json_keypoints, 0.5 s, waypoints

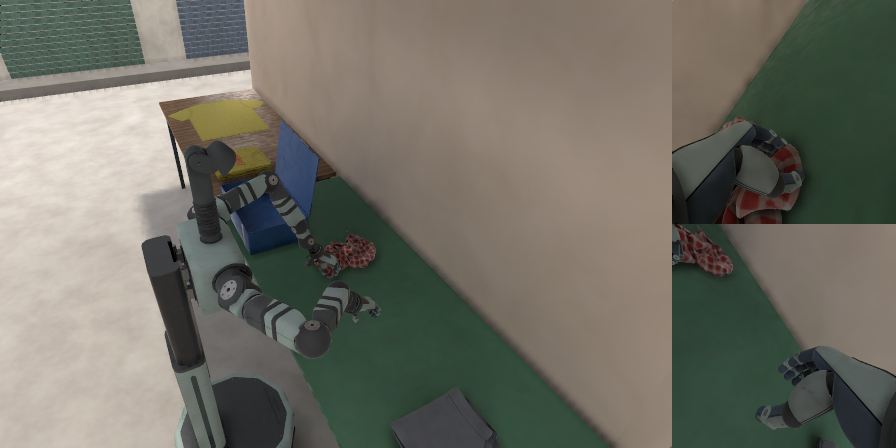R 466 -270 186, 8 1 -100, 98 17 8, 49, tips 13 9 105, 18 71 106, 3 70 105, -11 71 102. L 535 133 14, -3 -6 -100, -94 34 1, 25, tips 13 -23 104, 18 -59 105, 3 -62 105, -11 -60 102. Base. Camera -94 -1123 1330, 37 71 -59, 89 -45 2
{"right": {"points": [456.9, -270.3, 305.4, 432.5, -275.4, 183.0, 500.3, -263.8, 188.5], "thumb": [12.7, 8.8, 104.9], "index": [17.7, 70.6, 105.7], "middle": [3.1, 70.1, 105.4], "ring": [-10.5, 71.1, 102.2]}, "left": {"points": [538.8, 140.6, 133.7, 514.1, 140.9, 14.1, 556.0, 125.6, 13.8], "thumb": [13.0, -23.2, 104.1], "index": [17.7, -59.1, 105.3], "middle": [3.3, -61.7, 105.0], "ring": [-10.6, -59.6, 102.4]}, "base": [0.0, 0.0, 0.000]}

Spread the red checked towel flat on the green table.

{"right": {"points": [456.9, -270.2, 305.4, 432.7, -275.2, 183.1, 500.1, -263.7, 188.5], "thumb": [12.7, 8.6, 104.9], "index": [17.6, 70.4, 105.7], "middle": [3.1, 70.3, 105.5], "ring": [-10.5, 70.6, 102.2]}, "left": {"points": [538.8, 140.6, 133.7, 516.3, 140.1, 14.1, 553.8, 126.4, 13.8], "thumb": [12.6, -22.9, 104.4], "index": [17.7, -54.9, 105.3], "middle": [3.3, -55.6, 105.2], "ring": [-10.6, -56.5, 102.2]}}
